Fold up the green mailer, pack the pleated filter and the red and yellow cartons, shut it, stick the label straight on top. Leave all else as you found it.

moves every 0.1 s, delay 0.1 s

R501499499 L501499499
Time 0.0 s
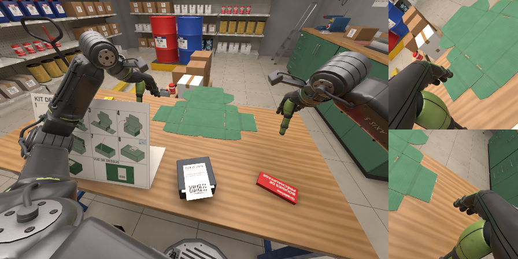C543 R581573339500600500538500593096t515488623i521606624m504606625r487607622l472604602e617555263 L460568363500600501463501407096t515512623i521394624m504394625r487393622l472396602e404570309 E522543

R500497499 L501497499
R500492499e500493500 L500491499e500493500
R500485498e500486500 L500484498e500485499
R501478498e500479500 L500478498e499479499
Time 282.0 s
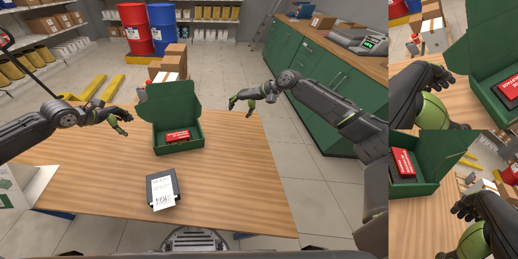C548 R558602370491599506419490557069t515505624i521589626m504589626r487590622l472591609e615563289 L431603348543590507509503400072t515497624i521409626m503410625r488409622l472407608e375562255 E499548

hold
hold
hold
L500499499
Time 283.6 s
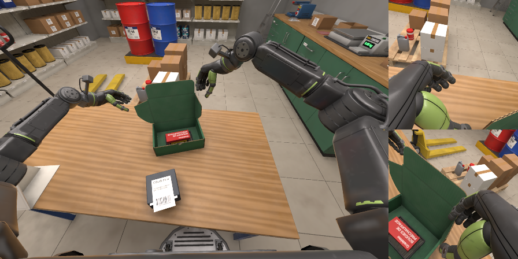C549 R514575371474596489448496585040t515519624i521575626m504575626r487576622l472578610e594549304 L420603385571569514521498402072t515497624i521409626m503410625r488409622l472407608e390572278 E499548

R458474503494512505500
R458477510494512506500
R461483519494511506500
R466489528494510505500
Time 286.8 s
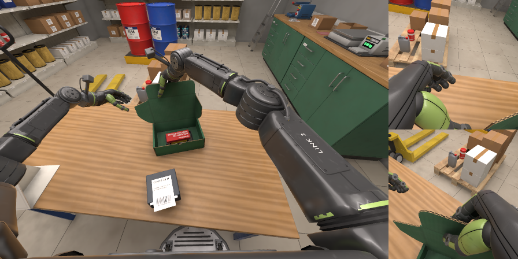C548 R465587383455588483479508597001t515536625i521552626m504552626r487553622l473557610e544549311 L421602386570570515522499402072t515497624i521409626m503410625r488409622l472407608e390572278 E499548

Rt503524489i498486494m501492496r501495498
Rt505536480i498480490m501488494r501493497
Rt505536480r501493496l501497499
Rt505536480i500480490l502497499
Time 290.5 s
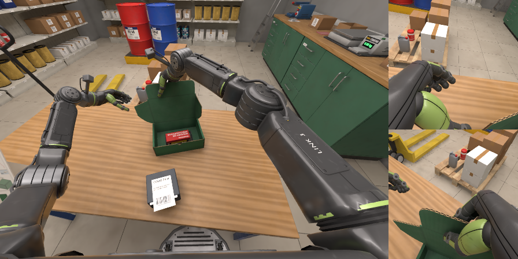C548 R465587384456588483478508597000t516538624i521549625m505550625r487550622l472549610e543549311 L421602386570570515522499402072t515497624i521409626m503410625r488409622l472407608e404590282 E499548

hold
Rt503536481m499491495
L502499501
L510499510501500500500
Ri498483491m502492496l502497499 L520499520502501501500
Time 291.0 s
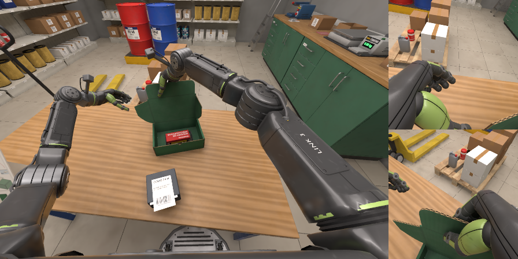C548 R465587384456588483478508597000t516538624i521549625m503550625r487550622l472549610e543549311 L421602387570570515522499402072t515497624i521409626m503410625r488409622l472407608e404590283 E499548

L530500517502500501500
L535502507
L525502493
Ri499482491 L513500482t500497500i500503500m501503500r500503500l500503501
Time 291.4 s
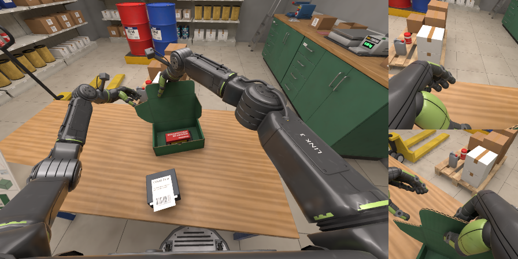C548 R465587384456588483478508597000t516538624i520549625m505550625r487550622l472549610e543549311 L434603392570570516521501402072t515497624i521409626m503410625r488409622l472407608e410590287 E499548

L506499476t500494500i500502500m501502500
L507499475t501485500i500507500m500505500r500505500l500505501
L510499477t501475497i500513500m500508500r500504500
L514500479t501472494i500518499m500512499r500507500l500506500
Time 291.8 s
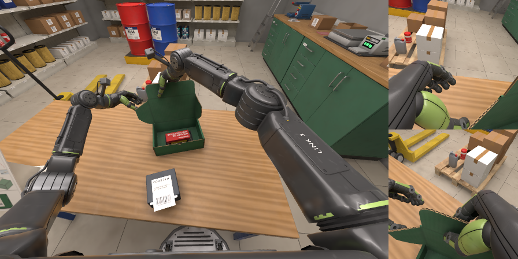C548 R465587384456588483478508597000t516538624i521549625m505550625r487550622l472549610e543549311 L437603383569570517522502402055t516484625i521414626m504413625r488413622l473412609e407596280 E499548

L517500482t502479495i500516498m500513499
L518500485t500518503i500499500m500504501r500507500l499504500
R501505498 L519499489t499529505i500494501m500499501l500504500e506509496
L519499493t499531504i500495501m500499501r500505500l500505500
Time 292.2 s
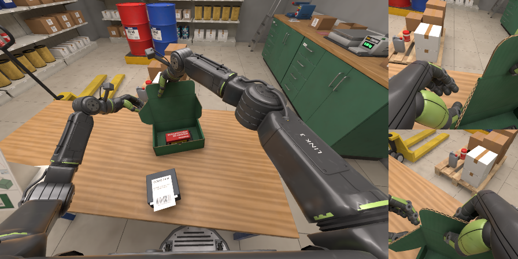C548 R465587384456588483478508597000t516538624i521549625m505550625r487550622l472549610e543549311 L442603376570570517522502402019t516462621i521430625m504425625r488419622l472417609e406601274 E499548

L518499496t501522501m500501500
L516499499t502504501i500504500m500505500r500504500l500504500
L515499501t503488499i500504499m500502499r500504500l500504500
L514499502t503472496i500510498m500504498r500505500l500505500
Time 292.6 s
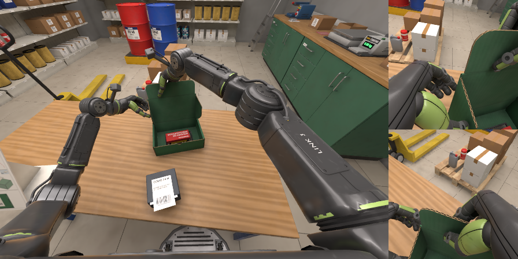C548 R465587384456588483478508597000t516538624i521549625m505550625r487550622l472549610e543549311 L450603375570570516521501402049t513490625i521425626m504426626r488425622l472423609e409603274 E499548

L513499502t504462490i500516496m500506498
L515499502t505463487i500519495m500508498
Ri498483492l503497498 L516499503t504476490
L515499503t504484493i500521494m501512497r500506500l500506500
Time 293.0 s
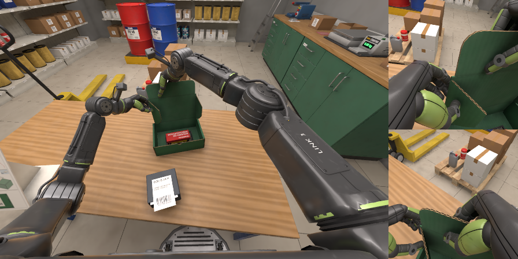C548 R465587384456588483478508597000t516537624i521549625m505550625r487550621l472549610e544549311 L454603376569570517522502403010t515455617i521431624m504430624r488429622l472427609e411603276 E499548

L513499503t502490497i500522494m501513497r500507500l500507500
L512498503t502491497r500507500l500507500
L511498502t502490496i499519494m500509498r500505500l500505500
L510499502t503487494m500508498r500505500l500504500
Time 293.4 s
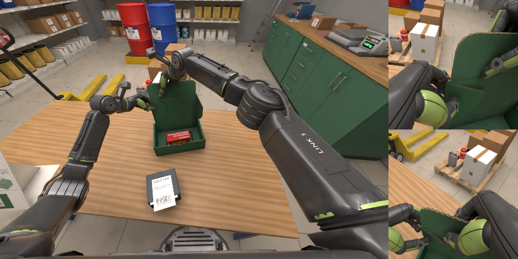C548 R466587384456588483478508597000t515537624i521549625m505550625r487549621l472548609e544549311 L456603378569570517523502403000t515453617i521438623m504437623r488436622l472435609e413603278 E499548

L510499503t503485493m500508498r500505498l500503500
L509499503t504484493i500518494m500508498r500506498l500503500
L509500504t504483492
L508500504t504482491r500504499
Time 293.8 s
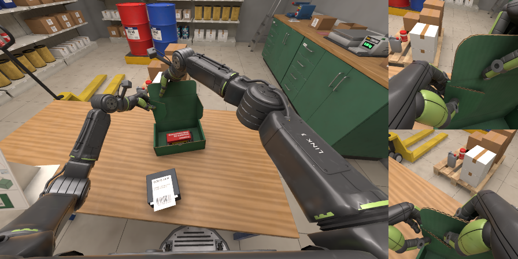C548 R467587385456588483479508597000t515538624i521549625m505550625r487550621l472548609e544549311 L456603380569570517522502403000t514454619i519440624m504439624r487439621l472439609e414603279 E499548

Lt505480490r501504499
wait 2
Rt501521492i499490496m500495498r501497499l501499499
Rt500502500i500499500m500499500r500499500l501500500
Rt500498500i500502500m500502500r500502500l500502500
